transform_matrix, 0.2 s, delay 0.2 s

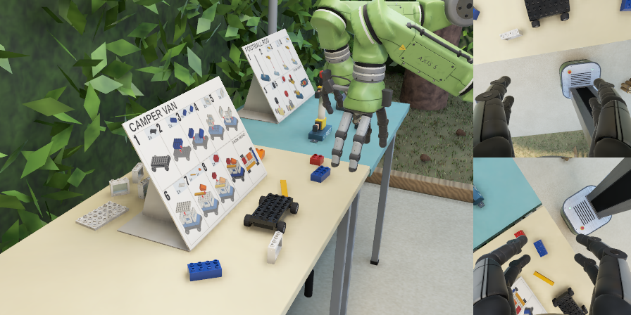R 459 15 201, -17 -26 -95, -86 51 1, 77, tips 18 -47 147, 18 46 147, -18 46 147, -18 -46 147. L 350 300 218, 0 0 -100, -15 -99 0, 126, tips 18 74 147, 18 -74 147, -18 -74 147, -18 74 147. Base. Camera 125 1276 629, 42 -81 -40, -89 -46 0
right matrix: -0.480 -0.861 -0.167 0.459 -0.821 0.508 -0.262 0.015 0.310 0.011 -0.951 0.201; gripper: 0.077; thumb: 0.018 -0.047 0.147; index: 0.018 0.046 0.147; middle: -0.018 0.046 0.147; ring: -0.018 -0.046 0.147
left matrix: 0.989 -0.149 -0.001 0.350 -0.149 -0.989 -0.002 0.300 -0.001 0.002 -1.000 0.218; gripper: 0.126; thumb: 0.018 0.074 0.147; index: 0.018 -0.074 0.147; middle: -0.018 -0.074 0.147; ring: -0.018 0.074 0.147
base: 0.000 0.000 0.000

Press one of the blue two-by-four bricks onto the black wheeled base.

right matrix: -0.211 -0.974 -0.081 0.478 -0.914 0.225 -0.336 0.016 0.346 0.003 -0.938 0.187
left matrix: 0.989 -0.149 0.001 0.350 -0.149 -0.989 -0.001 0.300 0.001 0.001 -1.000 0.218
